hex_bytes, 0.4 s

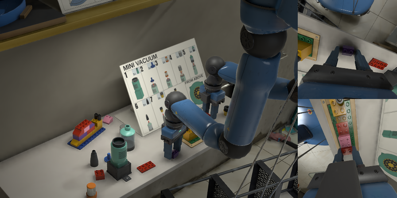R 273 1062 1550, 0 100 0, -65 0 76, 30. L 120 1115 1376, 0 100 0, -61 0 -79, 49. Base. Camera 1132, 2 54 84, 100 -3 0

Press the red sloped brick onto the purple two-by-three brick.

803800850800800800CDF7FB80080B80080080079B800800800
